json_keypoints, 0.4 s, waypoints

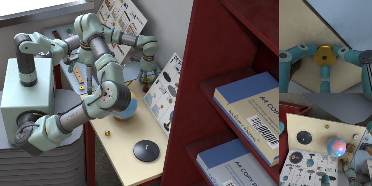R 251 7 427, 0 0 -100, 0 100 0, 142, tips 0 -82 147, 71 41 147, -71 41 147. L 554 416 16, 0 0 -100, -9 100 0, 35, tips 0 23 147, 22 -13 146, -23 -14 147. Base. Camera 243 -1192 1533, 12 70 -70, 99 -11 7
{"right": {"points": [251.8, 7.4, 546.7, 251.2, -73.8, 426.8, 251.7, 88.3, 426.6], "thumb": [0.0, -81.8, 146.7], "index": [70.7, 40.8, 146.7], "middle": [-70.7, 40.8, 146.7]}, "left": {"points": [554.2, 416.1, 136.0, 551.8, 443.4, 16.1, 556.5, 389.0, 16.0], "thumb": [0.0, 23.0, 146.6], "index": [22.1, -12.8, 145.9], "middle": [-23.5, -14.1, 146.6]}, "base": [0.0, 0.0, 0.000]}

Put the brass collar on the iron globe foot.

{"right": {"points": [251.6, 7.3, 546.7, 251.0, -73.7, 426.7, 251.6, 88.4, 426.6]}, "left": {"points": [554.2, 415.3, 156.1, 552.4, 435.2, 36.1, 555.8, 395.6, 36.1], "thumb": [0.0, 13.1, 142.9], "index": [11.1, -7.8, 141.9], "middle": [-11.0, -6.3, 141.8]}, "base": [0.0, 0.2, 0.000]}
